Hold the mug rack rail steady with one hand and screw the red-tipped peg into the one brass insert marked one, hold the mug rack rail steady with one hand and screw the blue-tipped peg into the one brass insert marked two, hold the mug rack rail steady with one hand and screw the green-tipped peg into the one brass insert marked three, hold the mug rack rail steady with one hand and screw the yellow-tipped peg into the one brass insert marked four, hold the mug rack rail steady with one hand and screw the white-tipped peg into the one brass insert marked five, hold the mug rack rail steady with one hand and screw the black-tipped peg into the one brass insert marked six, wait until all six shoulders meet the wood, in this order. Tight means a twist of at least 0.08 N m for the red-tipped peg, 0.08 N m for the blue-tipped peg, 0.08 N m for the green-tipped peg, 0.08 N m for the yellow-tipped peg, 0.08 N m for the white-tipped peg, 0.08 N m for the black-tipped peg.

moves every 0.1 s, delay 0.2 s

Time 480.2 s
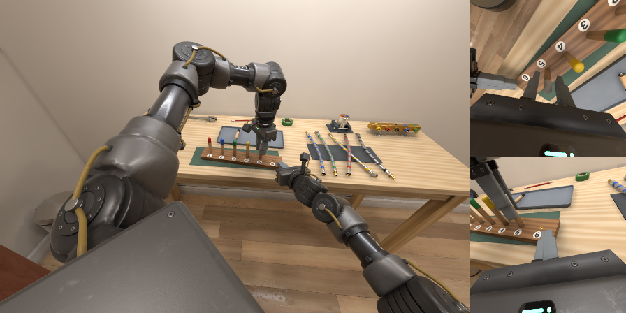C541 R544627384482533593598500519000e573597259 L525619394500600501452499588031e471534372

L500499503499456500500
L502496507499479500500
L503490515501494500500
L503484525502499500500e511487495
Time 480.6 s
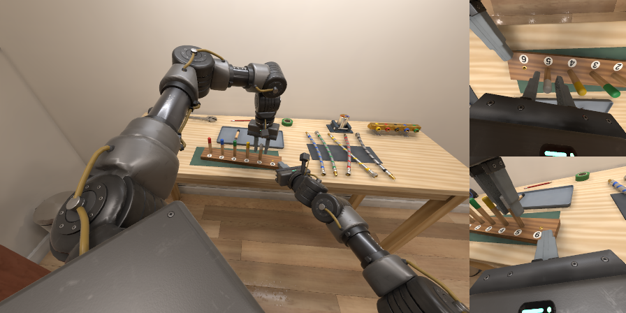C541 R544627384482533593598500519000e573597259 L525619395500600500405500530031e471536372

L499482535504500499500e509486495
L491484543508500498500e500491498
L481491547511499498500e489497501
L473498549512499498500e480502503
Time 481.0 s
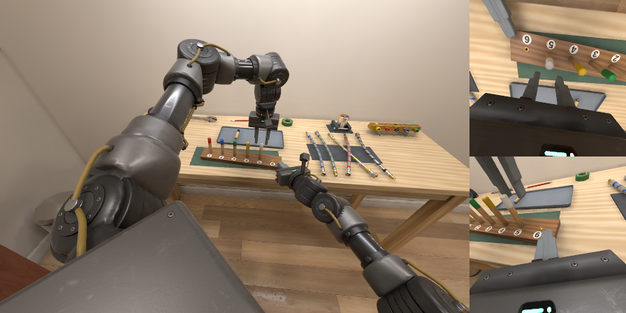C541 R544627384482533593598500519000e573597259 L526614402500600502403500524031e475532371

L468504549512499497500e474505504
L466510547512498497500e471511505
L467516544512498498500e472521506
L470522540512499498500
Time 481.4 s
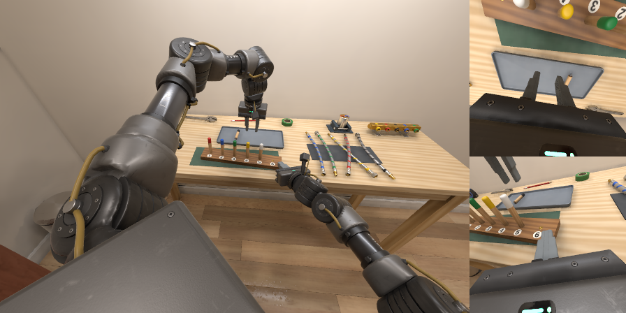C541 R544627384482533593598500519000e573597259 L516611424504598519403500523031e468532372

L477522531509499498500
L485519521506500499500e488518503
L493512511503500499500
L497507504
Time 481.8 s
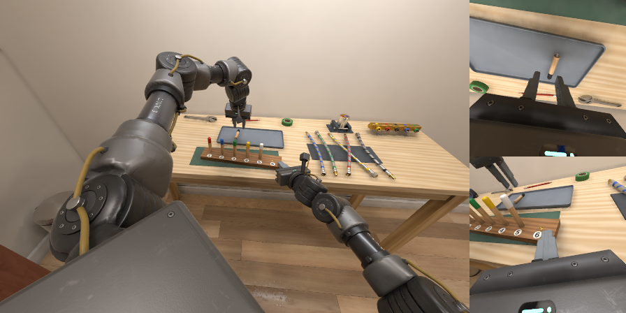C541 R544627384482533593598500519000e573597259 L504618441507594534402500521031e458540374

hold
hold
hold
hold
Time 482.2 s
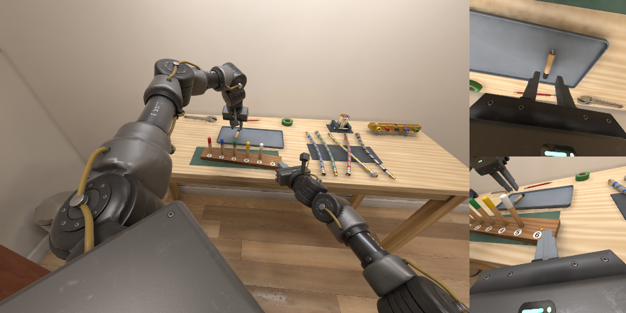C541 R544627384482533593598500519000e573597259 L502621443508593536402500521031e456543374

L501501501
L502501501
hold
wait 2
L500501500502521509500
